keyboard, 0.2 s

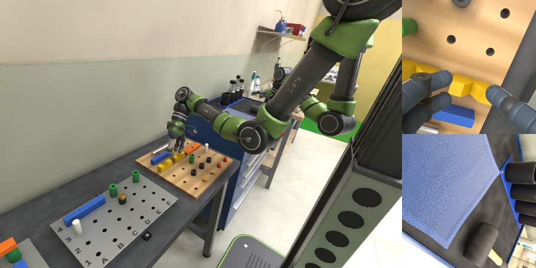R 384 345 1098, -33 67 67, -29 -74 60, 126, tips 0 -75 146, 12 74 147, -12 74 147. L -60 471 698, -1 100 2, -37 1 -93, 32, tips 0 25 146, 12 -24 147, -12 -24 147. Base. Camera 1439, 5 47 88, 99 -11 0

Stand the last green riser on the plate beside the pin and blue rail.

L> d19 f1 w18 e18
